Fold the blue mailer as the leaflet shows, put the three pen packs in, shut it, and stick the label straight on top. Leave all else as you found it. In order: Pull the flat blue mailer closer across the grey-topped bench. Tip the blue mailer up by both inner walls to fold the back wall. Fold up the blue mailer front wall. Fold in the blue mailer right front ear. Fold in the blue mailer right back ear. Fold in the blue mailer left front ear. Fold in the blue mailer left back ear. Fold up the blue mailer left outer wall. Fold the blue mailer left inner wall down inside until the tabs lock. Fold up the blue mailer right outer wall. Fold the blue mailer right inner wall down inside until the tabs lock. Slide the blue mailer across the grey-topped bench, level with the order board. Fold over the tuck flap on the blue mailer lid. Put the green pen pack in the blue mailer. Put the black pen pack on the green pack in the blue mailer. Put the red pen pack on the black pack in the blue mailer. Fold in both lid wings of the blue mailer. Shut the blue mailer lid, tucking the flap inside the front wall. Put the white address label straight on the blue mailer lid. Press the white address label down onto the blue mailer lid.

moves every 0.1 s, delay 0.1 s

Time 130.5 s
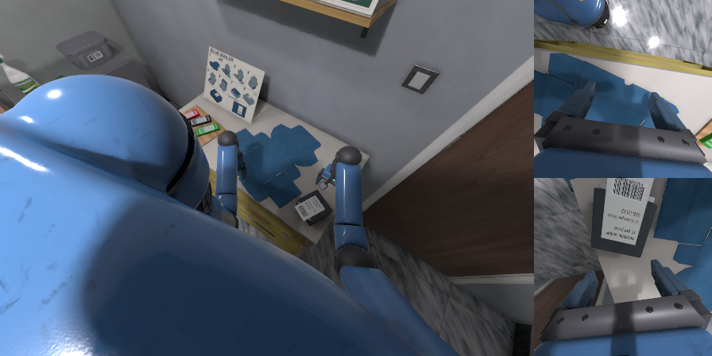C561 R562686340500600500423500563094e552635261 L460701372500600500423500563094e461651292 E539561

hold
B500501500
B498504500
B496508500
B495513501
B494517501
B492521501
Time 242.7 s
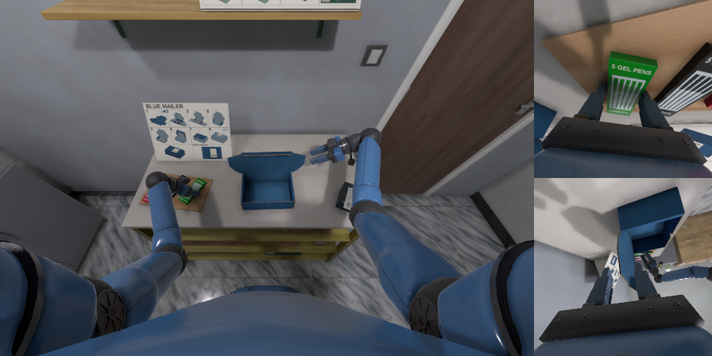C555 R545658388420558511487501401039e568628305 L406703374521591536414500551058e426645280 E500555

hold
L500500500500500500497
hold
hold
L500500500500500500497
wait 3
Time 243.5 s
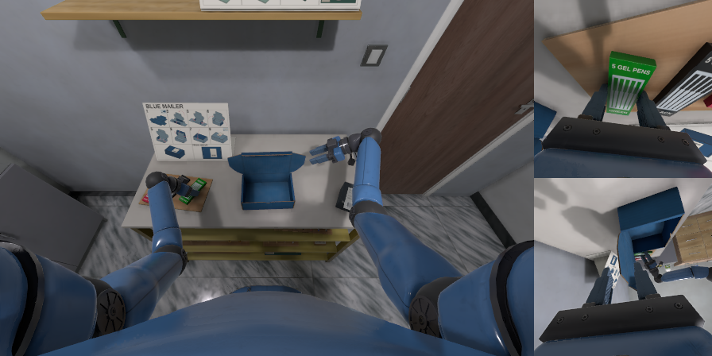C555 R545658388420558511487501401039e568628305 L406703374521591536414500551051e426645280 E500555

hold
L501490499
L503481497500501500500
L509476495501503500500
L516475492501506500500
L525477488502511501500
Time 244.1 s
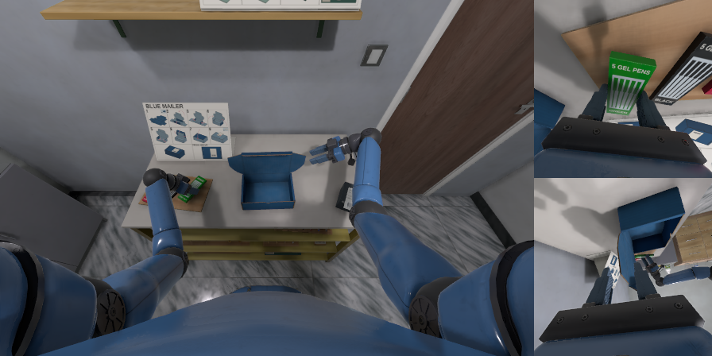C555 R545658388420558511487501401039e569628305 L409695372522590536416499554051e427646278 E500555

L533479485504515501500
L536481484504517501500
L538481484504518501500
L538482484504518501500
L539483485504518501500
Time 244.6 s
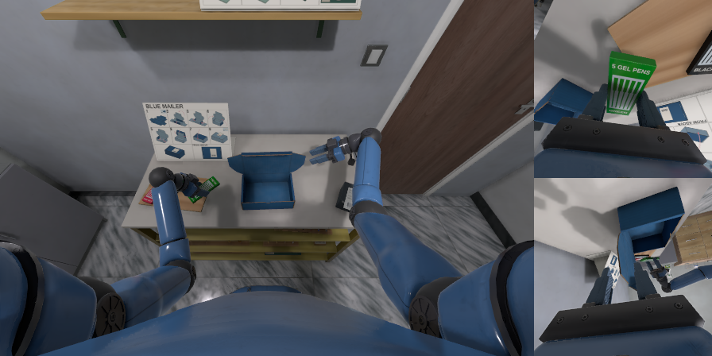C555 R545658388420558511487501401039e568628305 L428684364531589535435493576051e433650270 E500555

L541487490503517500500
L543492494502516501500
L547497500501515501500
L551501504500515501500
L552502506500516502500
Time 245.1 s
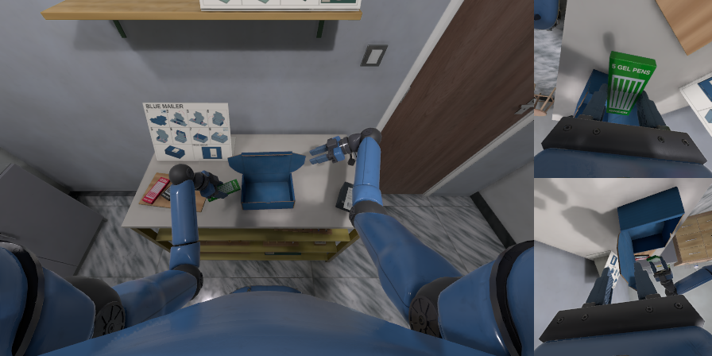C555 R545658388420558511487501401039e568628305 L452679360538588527462488592051e438651268 E500555

L552502505501516502500
L552502505501516501500
L552503505500515501500
L548504508500512501500
L543507510500509501500
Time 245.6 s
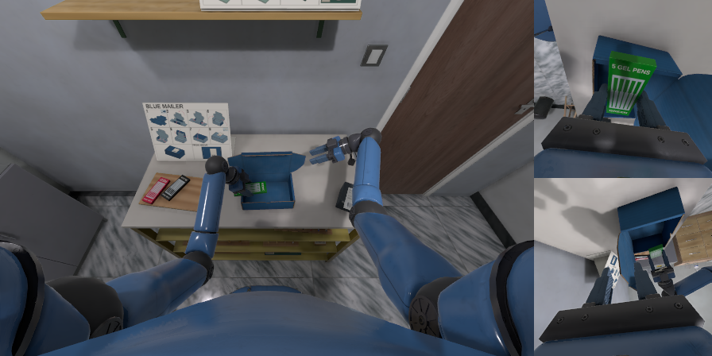C555 R545658388420558511487501401039e568628305 L481681363542590516491487599051e445648276 E500555

L532511509499505500500
L520517508498502500500
L510526506497500500500
L504532504496499499500
L501531502496499499500
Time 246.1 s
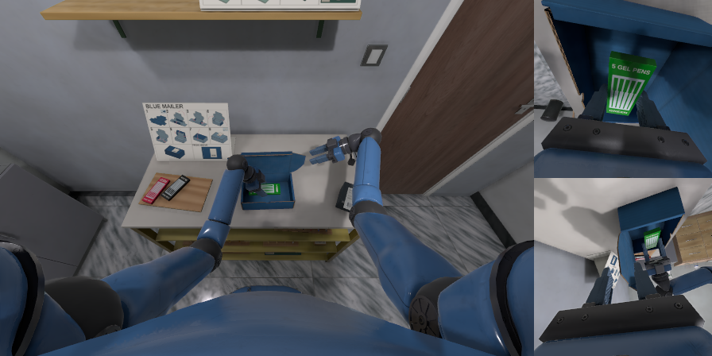C555 R545658388420558511487501401039e568628305 L494692367542590509498491600051e451644284 E500555

L499525502497500500500
L499519501
L500514500
L500506499
hold
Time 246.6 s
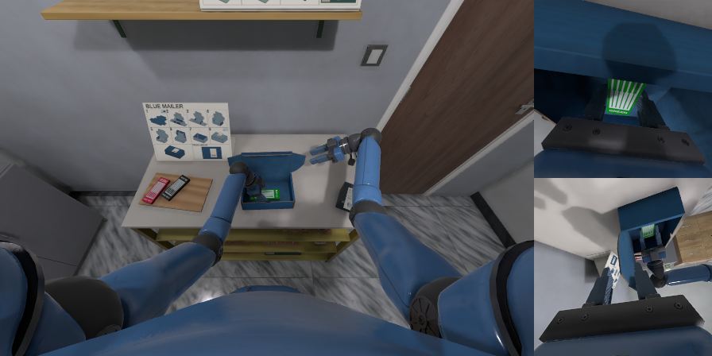C555 R545658388420558511487501401039e568628305 L495704368542591505498495600051e452643287 E500555

hold
L500500500
hold
L500499500500500500519
hold
hold
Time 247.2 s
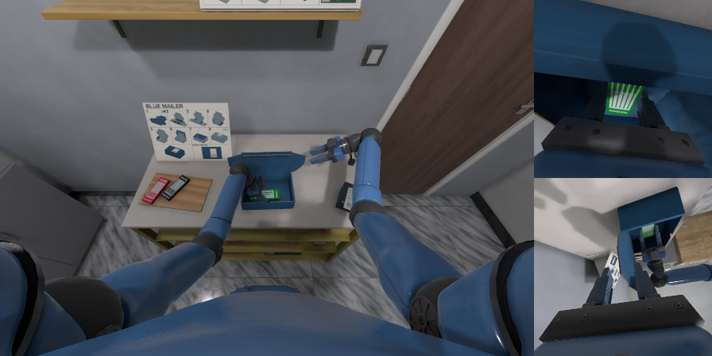C555 R545658388420558511487501401039e568628305 L495704368542591506498495600051e452643287 E500555

hold
hold
hold
L500498500
L500489500
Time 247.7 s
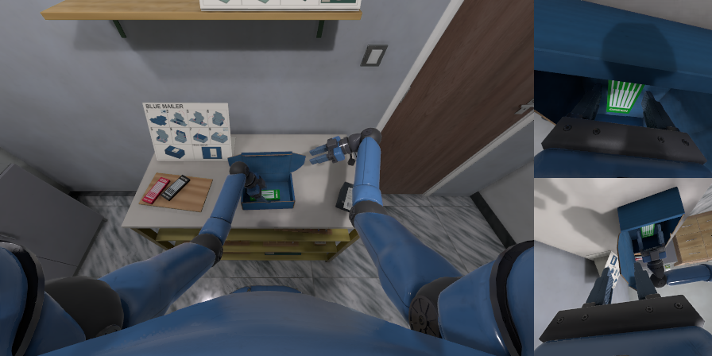C555 R545658388420558511487501401039e568628305 L495703368542591506498495600070e452643287 E500555

L500477500
L500467499503500500500
L500462498505500500500
L497469497504499499500
L493478498503497498500
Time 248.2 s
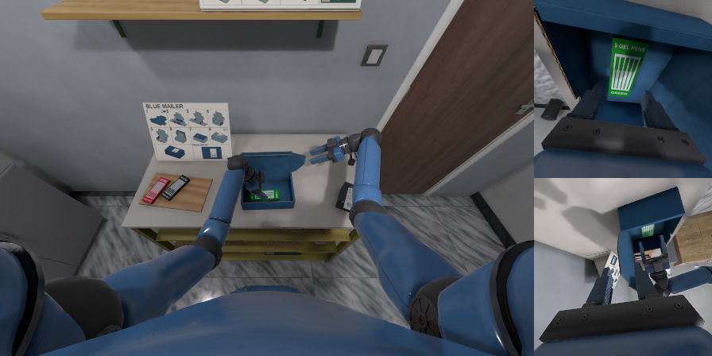C555 R545658388420558511487501401039e568628305 L495690368542590510497491600070e451644285 E500555

L482486498501494496500
L471490499499490493500
L459491500498487492500
L450491500498486493497
L446494501497485495500
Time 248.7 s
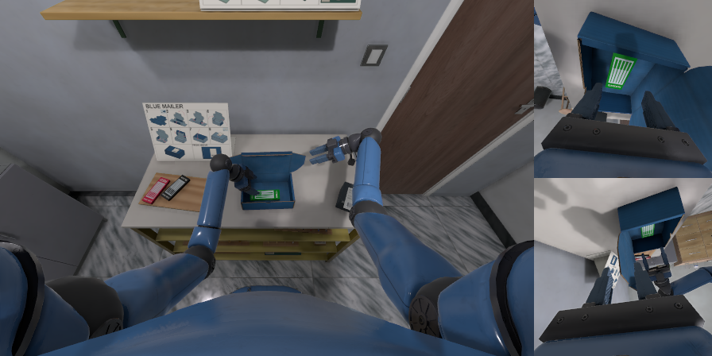C555 R545658388420558511487501401039e568628305 L482681367548586517481490598070e445647279 E500555

L445497503496485497500
L445501504495486499500
L445503505494486501500
L446505506494487502500
L445506507495487502500
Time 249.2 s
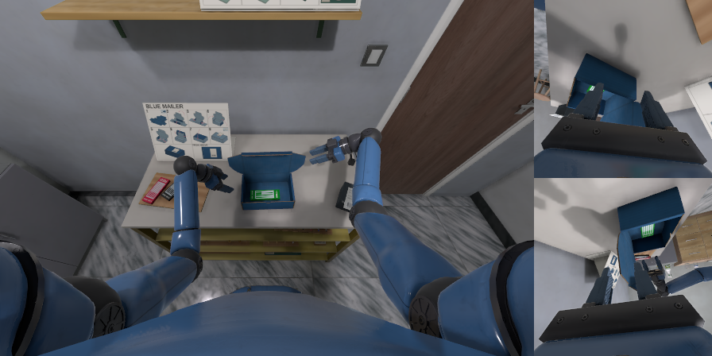C555 R545658388420558511487501401039e568628305 L451680369547585524455500589067e436647278 E500555

L444508507495487502500
L445508507495488503500
L446509507496488503500
L445509508497488503500
L445510508498488503500
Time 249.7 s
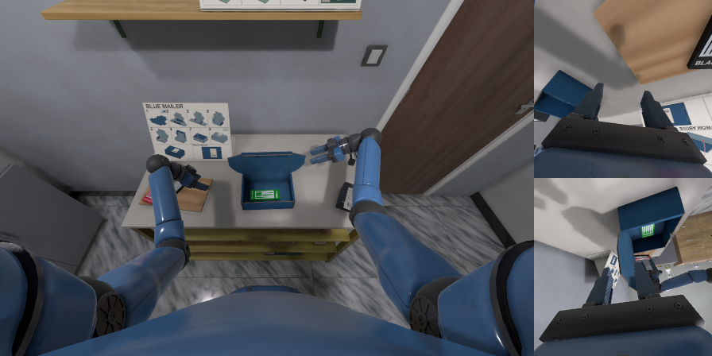C555 R545658388420558511487501401039e568628305 L421685374537589526435505576067e427643284 E500555

L446510508499488503500
L447510507501488503500
L451509507502489503500
L462507505502491503500
L474504504502493503500
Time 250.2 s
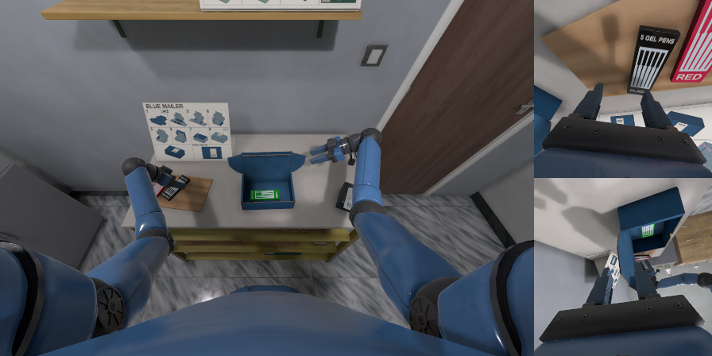C555 R545658388420558511487501401039e568628305 L391691378527591532419503559067e416637290 E500555

L487502502
L497500501
hold
hold
hold
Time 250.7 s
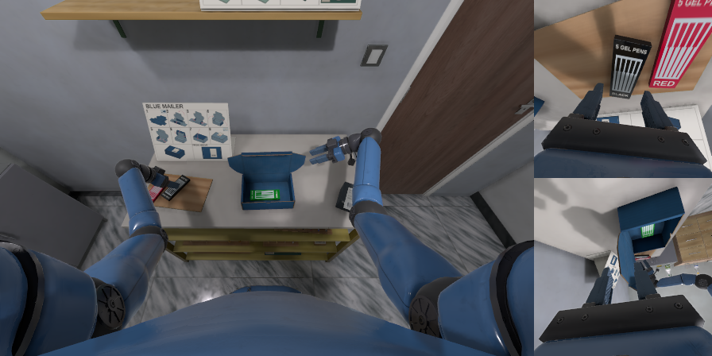C555 R545658388420558511487501401039e568628305 L384692379523591536416500554067e413636291 E500555

hold
L500507500
L500514500
L500517500
L500518499
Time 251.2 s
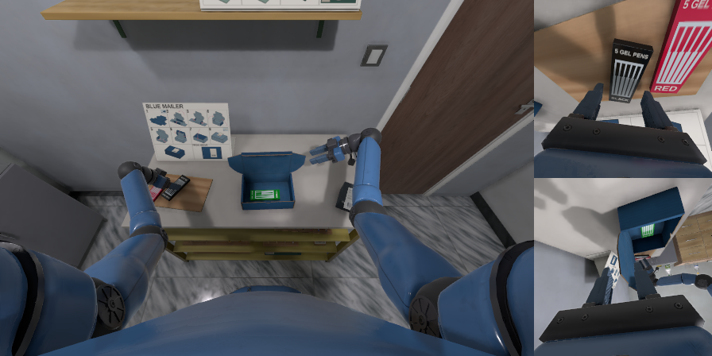C555 R545658388420558511487501401039e568628305 L384696380523591535416500554067e413636291 E500555

L500517499
L500514500
L500508500
hold
hold
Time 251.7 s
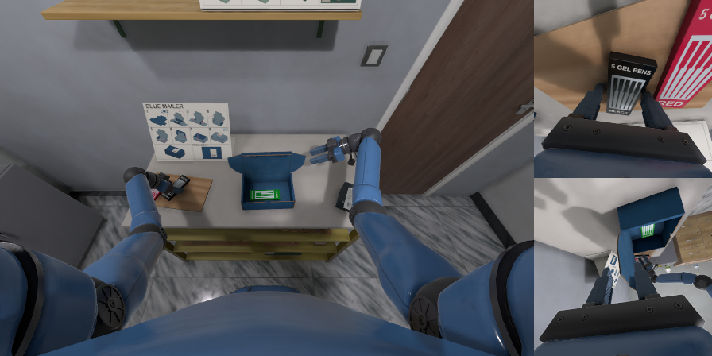C555 R545658388420558511487501401039e568628305 L384703380523591536416500554067e412635292 E500555

L500500500500500500497
hold
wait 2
L500500500500500500497
hold
L500500500500500500497
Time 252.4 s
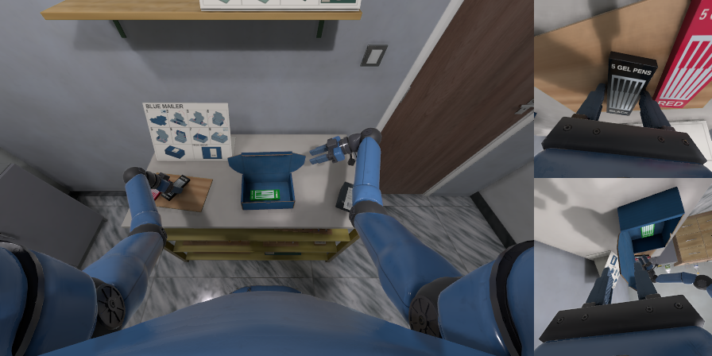C555 R545658388420558511487501401039e568628305 L384703380523591535416500554061e412635292 E500555

hold
L500500500500500500497
hold
L500500500500500500497
hold
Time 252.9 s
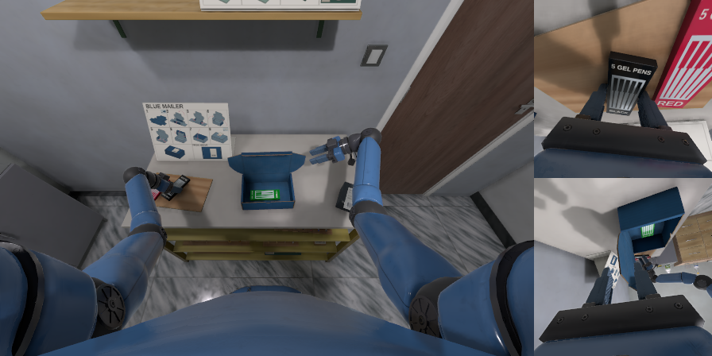C555 R545658388420558511487501401039e568628305 L384703380523591535416500554053e412635292 E500555

hold
L500500500500500500497
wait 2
L501490499
L503481497500501500500
L509478495501502500500
L516479493501504500500
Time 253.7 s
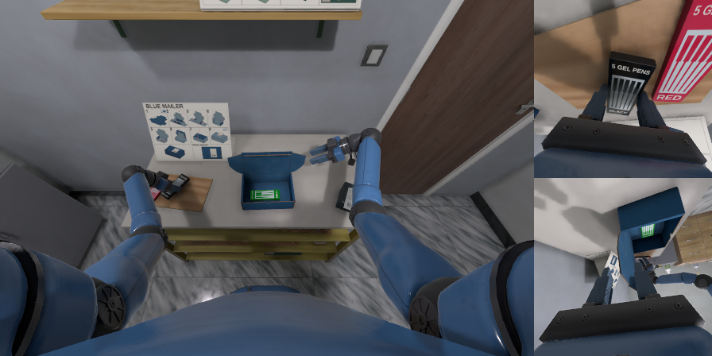C555 R545658388420558511487501401039e569628305 L385699379523591535416500555051e413636291 E500555

L527481490501507500500
L538484487502510501500
L545486484503512501500
L548486483503513500500
L550486483503514500500
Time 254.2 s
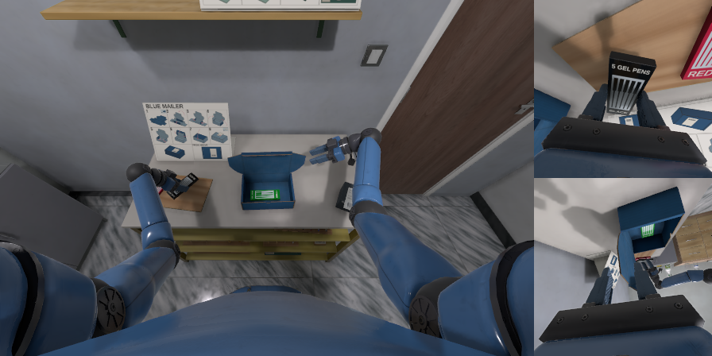C555 R545658388420558511487501401039e568628305 L401689373527590535425496566051e423644281 E500555

L550486483503514500500
L549486483503514500500
L549486484503514501500
L550488486503514501500
L550491489503514500500
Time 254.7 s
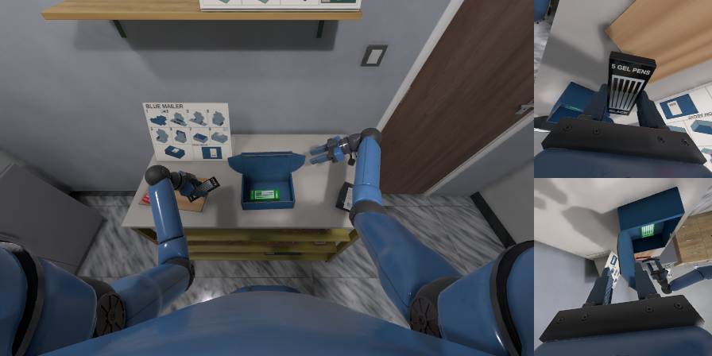C555 R545658388420558511487501401039e568628305 L428681363534589532445491583051e433650271 E500555

L550495496501514500500
L551500502500514501500
L552502505501514501500
L553502505501514501500
L553502506501514502500
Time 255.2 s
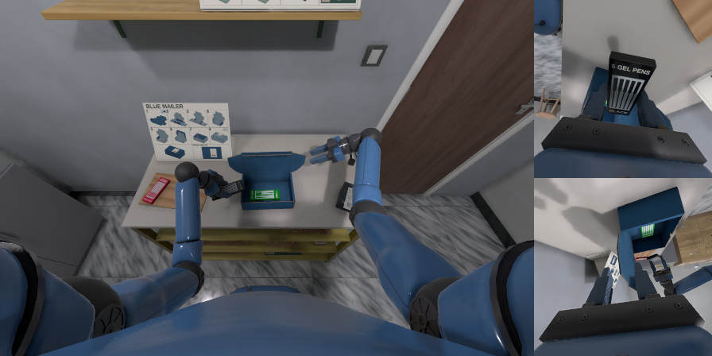C555 R545658388420558511487501401039e568628305 L457680361540588525469488594051e440650270 E500555

L552502506500514502500
L551503506500513501500
L548505508500512501500
L539509509499508500500
L528513510498503500500
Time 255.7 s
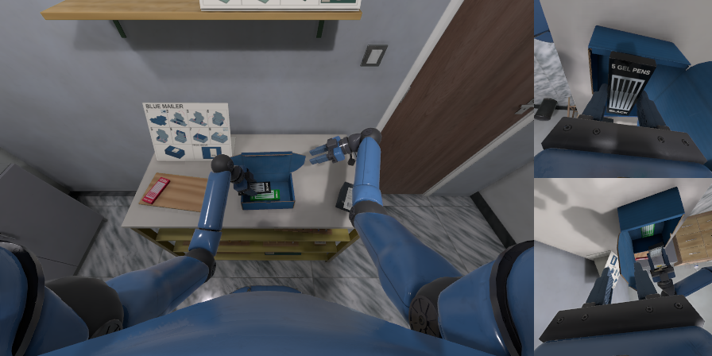C555 R545658388420558511487501401039e568628305 L485682364541590514495487599051e448647279 E500555

L516520507497500500500
L508525504496500499500
L503526502496500499500
L500524501497500500500
L499519500
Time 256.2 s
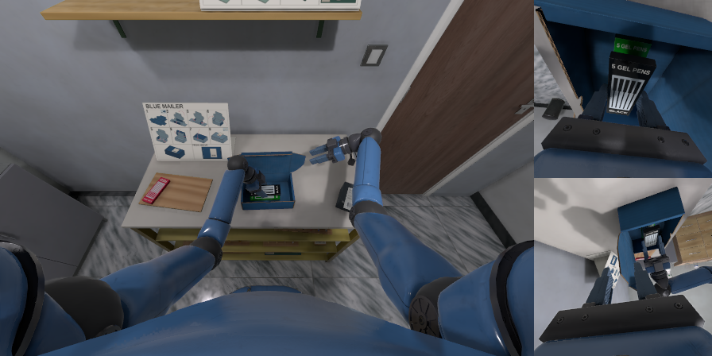C555 R545658388420558511487501401039e568628305 L495694367542590507498493600051e451644285 E500555

L499514499
L500507499
hold
hold
hold
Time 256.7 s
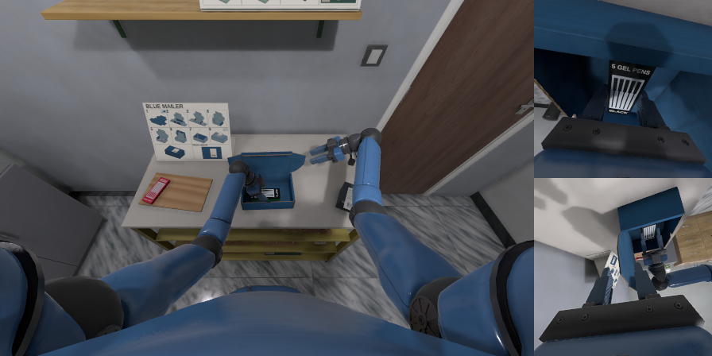C555 R545658388420558511487501401039e568628305 L495700367542591506498494600051e451643286 E500555

L499500500500500500514
hold
L500499500
hold
L500498500
L500489500
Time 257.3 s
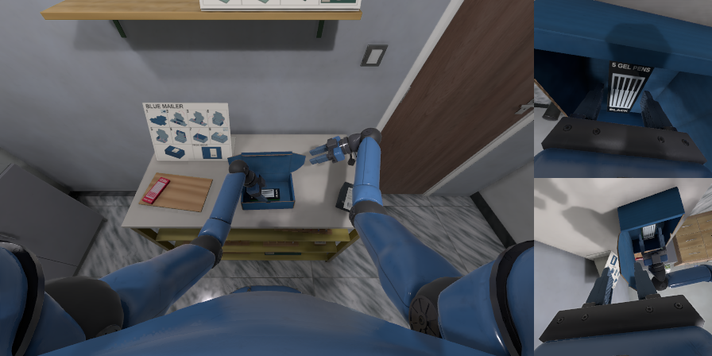C555 R545658388420558511487501401039e568628305 L494700367542591506498494600065e451643286 E500555

L500478500
L500471499503499500500
L499468499505499500500
L495475498504499499500
L489484498502497498500
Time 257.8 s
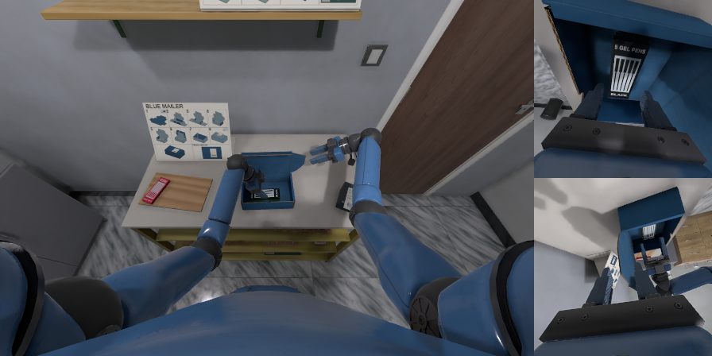C555 R545658388420558511487501401039e568628305 L494688367542590510497490599065e451644284 E500555

L476490497499493496500
L463491496497490494500
L454492496496488495500
L450493497496487497503
L448496498496487498500
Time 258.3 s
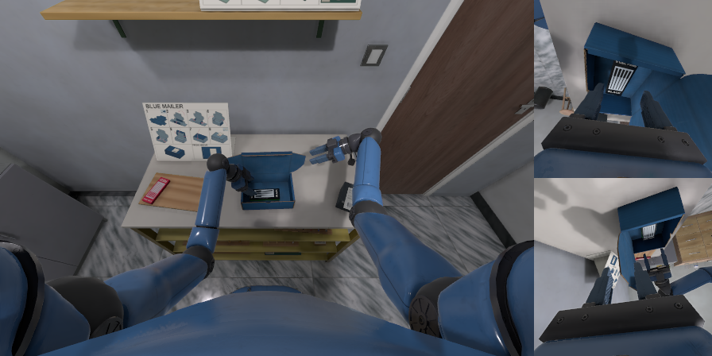C555 R545658388420558511487501401039e568628305 L479681366546587515481493598065e445647279 E500555

L448498500496486499500
L447500502495486501500
L447502503495486502500
L447503504496486502500
L447504504496486502500
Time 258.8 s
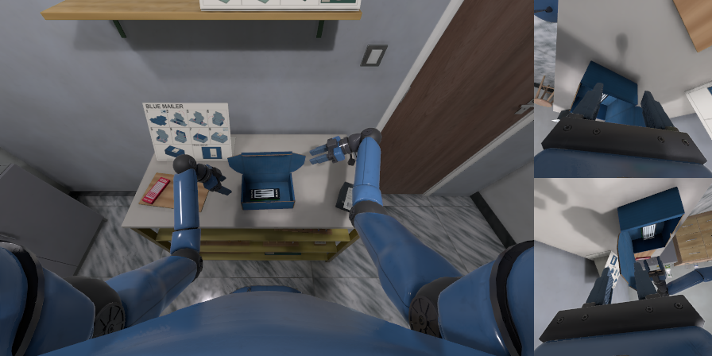C555 R545658388420558511487501401039e568628305 L449681366543588520456501590068e436647278 E500555

L447505504496486502500
L447506504497487502500
L447506505497487503500
L447506505497487503503
L447506505498487502500
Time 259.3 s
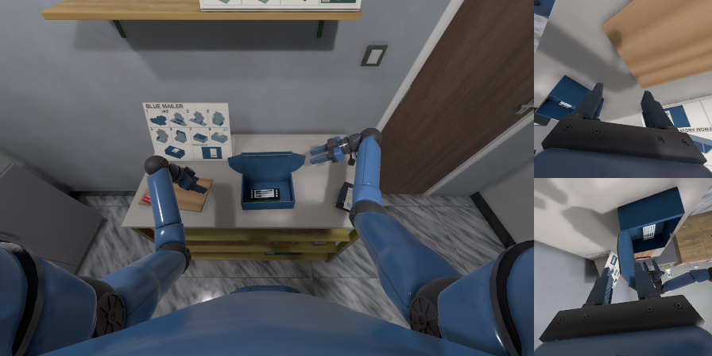C555 R545658388420558511487501401039e568628305 L420684369534591524434505575068e428645282 E500555

L447507504498487502500
L447508503499488502500
L447507504500488502500
L447507504501488502500
L448507504502488502500
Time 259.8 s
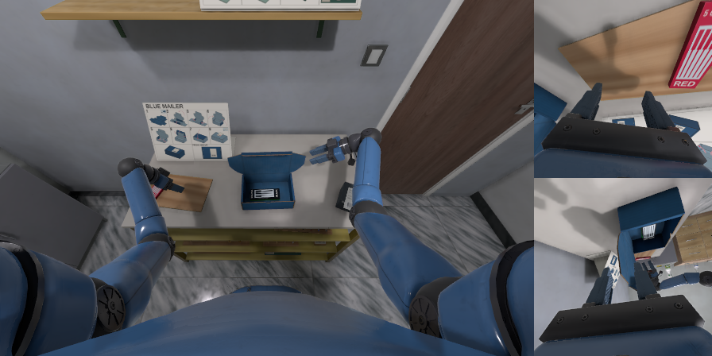C555 R545658388420558511487501401039e568628305 L390688372525593528418505557071e416639287 E500555

L450507504503489501500
L454506504504490501500
L465505503504491501500
L476503503503494501500
L488501502501497501500
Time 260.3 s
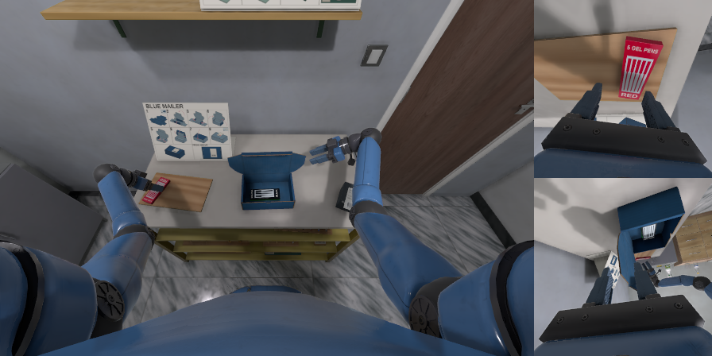C555 R545658388420558511487501401039e569628305 L364692374517591538408501540071e405632291 E500555

L496500500
hold
hold
L500506500501499500500
L500513500
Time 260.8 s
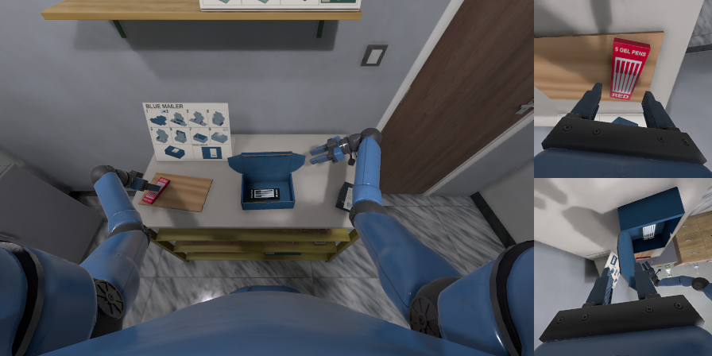C555 R545658388420558511487501401039e568628305 L361692375515591539407500537071e403631291 E500555

L500518500
L500518500
L500517500
L500514500
L500508499
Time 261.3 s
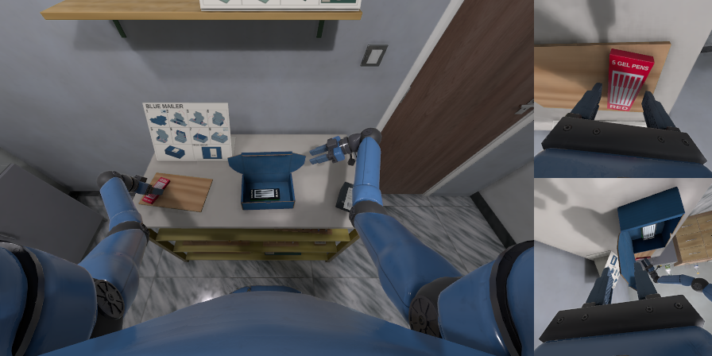C555 R545658388420558511487501401039e568628305 L361701375515591540407500536071e402630292 E500555

hold
hold
L500500500500499500497
hold
hold
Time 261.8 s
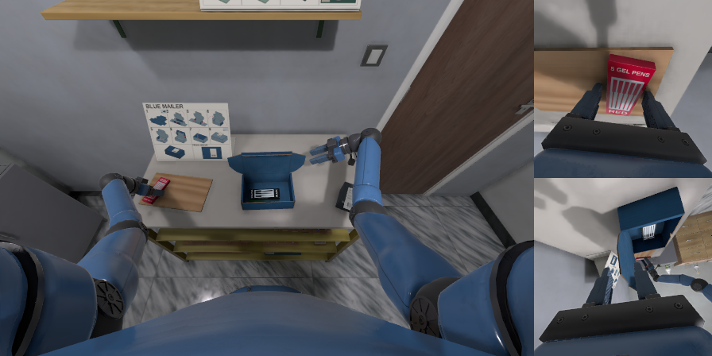C555 R545658388420558511487501401039e568628305 L361703375515591540407500536071e402629293 E500555

L500500500500500500497
hold
L500500500500500500497
hold
L500500500500500500497
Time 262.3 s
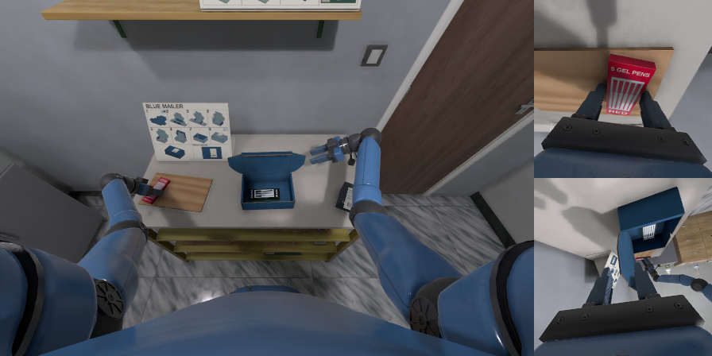C555 R545658388420558511487501401039e568628305 L361703375515591540407500536062e402629293 E500555

hold
L500500500500500500497
hold
L500500500500500500497
hold
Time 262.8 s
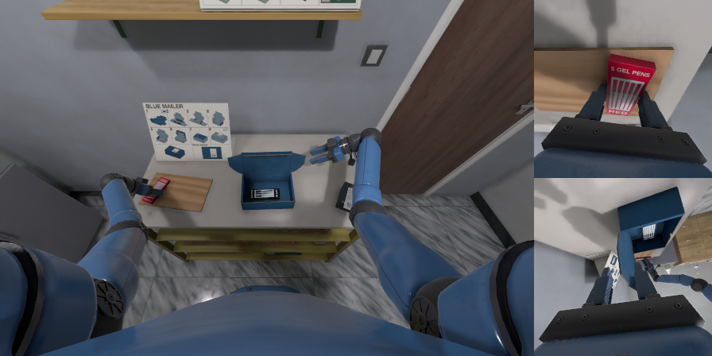C555 R545658388420558511487501401039e568628305 L361703375515591540407500536054e402629293 E500555

L500500500500500500497
hold
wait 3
L501490499
L503481498500501500500
L509478497500502500500
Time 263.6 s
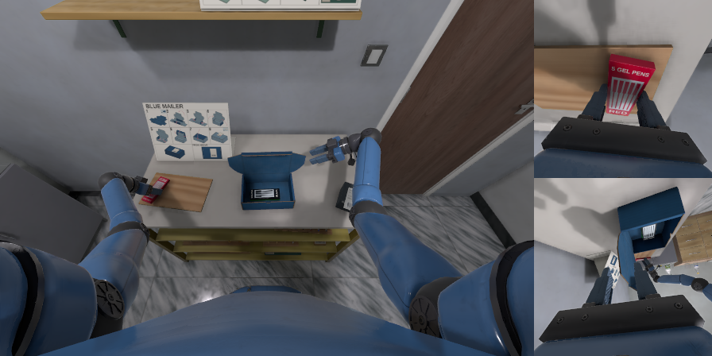C555 R545658388420558511487501401039e569628305 L361700375515591540407500536052e403630292 E500555

L517480495500504500500
L530483493501508501500
L542486493502511501500
L549489492502513500500
L552489491503514500500
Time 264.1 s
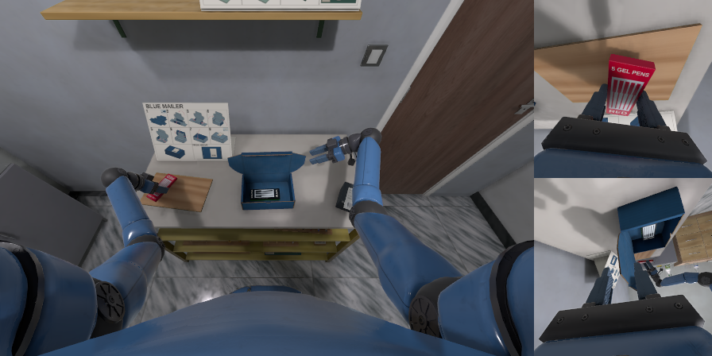C555 R545658388420558511487501401039e568628305 L377691371519590539412498548052e412639285 E500555

L554489490503515501500
L554490490502515501500
L554490490502515500500
L554489490503515500500
L553489491503515500500
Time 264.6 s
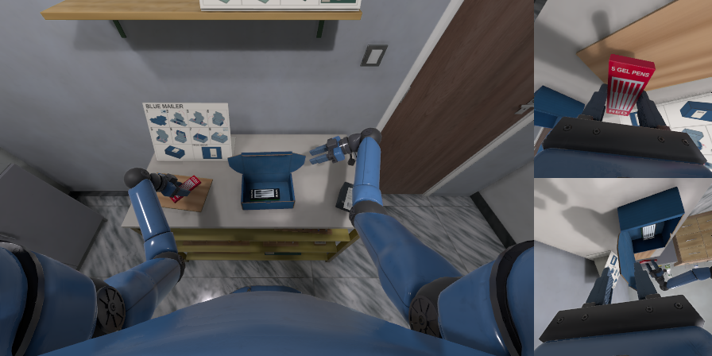C555 R545658388420558511487501401039e568628305 L406685365528589536429494570052e425647275 E500555

L554489491502515500500
L554489490502515501500
L553490491502515501500
L554494495502514500500
L555497500501514501500
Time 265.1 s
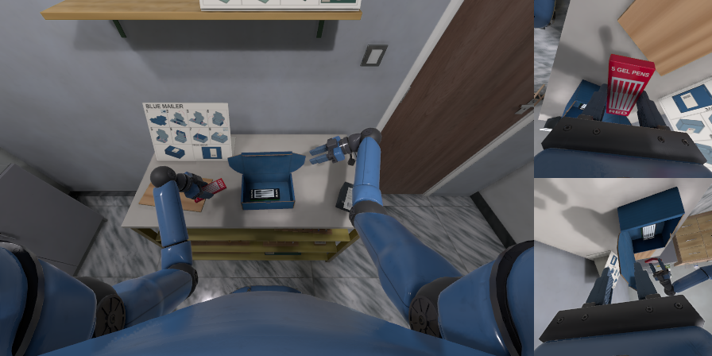C555 R545658388420558511487501401039e568628305 L436679360536588531452489587052e435650268 E500555

L554500503500515501500
L554501505501515501500
L554503506501515501500
L553502506501514501500
L553502506500514502500
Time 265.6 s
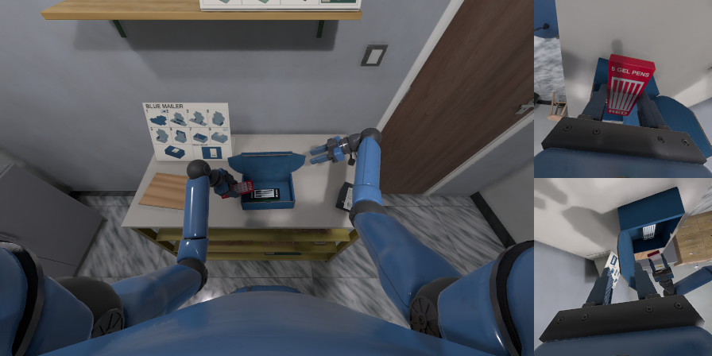C555 R545658388420558511487501401039e568628305 L467680362541589521479487597052e441650271 E500555

L553503507500514502500
L547506509500510501500
L538510510499506500500
L526514509498503499500
L515518506496500499500
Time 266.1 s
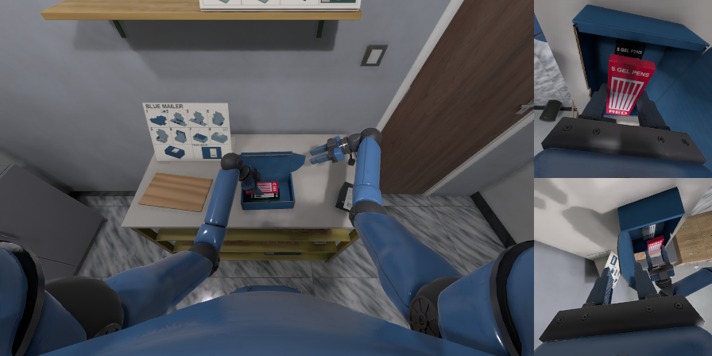C555 R545658388420558511487501401039e568628305 L492684366542590512498488599052e449646281 E500555

L506521502495499500500
L501521499496500500500
L499518498
L499514500
L499507500
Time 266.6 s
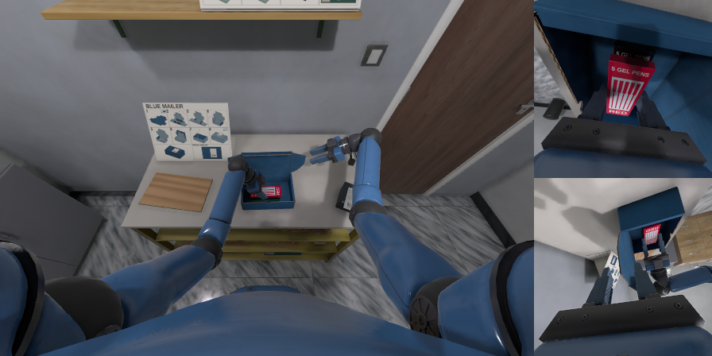C555 R545658388420558511487501401039e568628305 L495695366542591506498494600052e451644285 E500555

hold
hold
L500500499
L500500499499500500518
hold
hold
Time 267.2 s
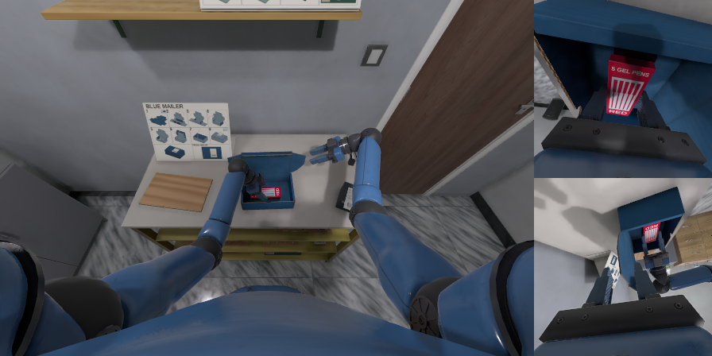C555 R545658388420558511487501401039e568628305 L494697366542591506498495600052e451644285 E500555

hold
hold
hold
L500498500
L500489500
L500478500501500500500
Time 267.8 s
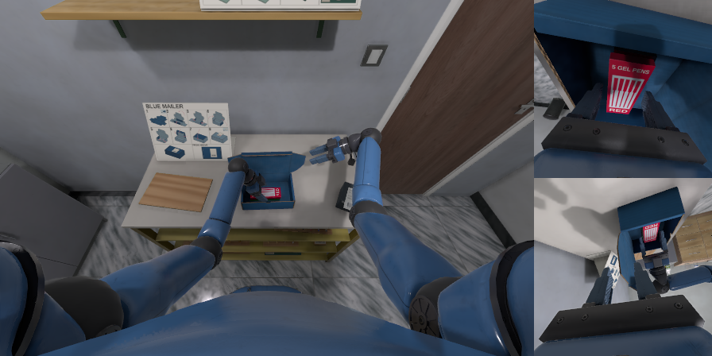C555 R545658388420558511487501401039e568628305 L494696367542591505498495600070e451644285 E500555

L499474501504500500500
L497476502506499499500
L489482500505498496500
L479487498503498493494
L468485497503496490500
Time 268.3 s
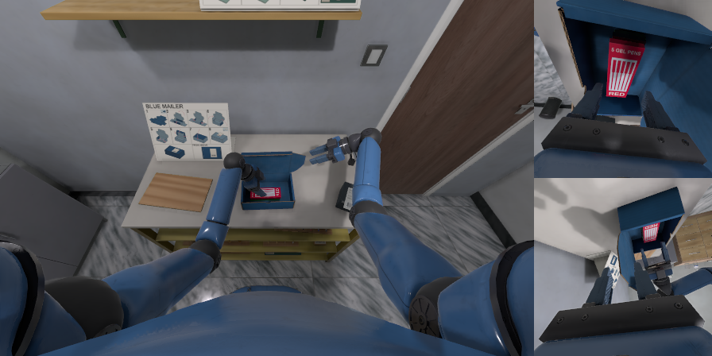C555 R545658388420558511487501401039e568628305 L492684367544589513496488599070e449645283 E500555

L459479497502494487487
L456474500501494486500
L457470504501495487485
L459468509499495488500
L461468514497496489492
